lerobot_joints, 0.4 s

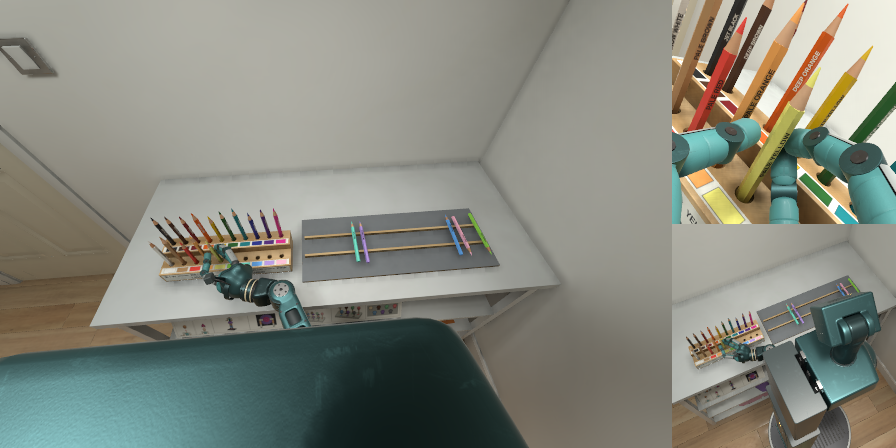R joints -115 14 73 93 -50 -5, -266 491 94, -57 82 1, 82 57 0, 13, tips 0 -27 152, 8 4 153, -7 4 154. Torso joints 569. Base. Head 85 52. Camera 37 75 717, 5 61 -79, 100 -9 0
{"j1.pos": -114.5, "j2.pos": 14.0, "j3.pos": 72.8, "j4.pos": 93.2, "j5.pos": -50.5, "j6.pos": -5.2, "grip.pos": 9, "thumb_x.pos": 0.0, "thumb_y.pos": -26.9, "thumb_z.pos": 151.7, "index_x.pos": 7.7, "index_y.pos": 4.5, "index_z.pos": 153.2, "middle_x.pos": -7.3, "middle_y.pos": 4.2, "middle_z.pos": 153.5, "t1.pos": 569.2, "forward.pos": 0.0, "left.pos": 0.0, "turn_left.pos": 0.0, "pan.pos": 85.0, "tilt.pos": 51.9}

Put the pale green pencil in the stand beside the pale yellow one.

{"j1.pos": -113.8, "j2.pos": 11.9, "j3.pos": 76.1, "j4.pos": 92.3, "j5.pos": -51.1, "j6.pos": -4.0, "grip.pos": 8, "thumb_x.pos": 0.0, "thumb_y.pos": -25.2, "thumb_z.pos": 151.9, "index_x.pos": 6.9, "index_y.pos": 4.5, "index_z.pos": 152.7, "middle_x.pos": -7.3, "middle_y.pos": 4.2, "middle_z.pos": 152.2, "t1.pos": 569.2, "forward.pos": 0.1, "left.pos": 0.0, "turn_left.pos": 0.0, "pan.pos": 84.9, "tilt.pos": 52.0}
